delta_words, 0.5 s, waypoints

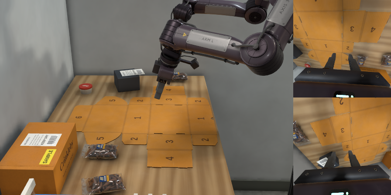R 87 525 1556, -31 94 -10, -14 -15 -98, 40. L 35 526 1176, -27 95 17, -14 14 -98, 40. Base. Camera 1501, -1 42 91, 100 2 0

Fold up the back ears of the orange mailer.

R left 4 down 2 away 1 tipaway 0 L left 4 down 2 away 1 tipaway 0 B570493551
